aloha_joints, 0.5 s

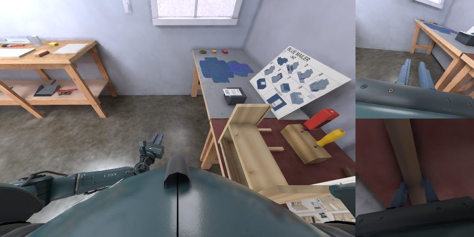R joints 51 85 -118 38 149 -53 -57, 167 -768 798, 0 1 -100, 18 98 1, 34. L joints 26 38 -84 98 -60 -55 -69, 464 101 810, 95 -24 -19, -25 -97 0, 20. Torso joints 437. Base. Head 0 49. Camera 108 -1 1362, 66 0 -75, 0 -100 0
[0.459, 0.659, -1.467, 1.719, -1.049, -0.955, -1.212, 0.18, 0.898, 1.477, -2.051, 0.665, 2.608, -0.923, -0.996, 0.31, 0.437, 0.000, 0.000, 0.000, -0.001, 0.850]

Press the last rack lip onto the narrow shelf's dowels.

[0.459, 0.659, -1.467, 1.719, -1.049, -0.955, -1.212, 0.18, 1.121, 1.725, -1.754, 1.037, 1.972, -1.049, -0.636, 0.01, 0.437, 0.000, 0.000, 0.000, -0.001, 0.849]
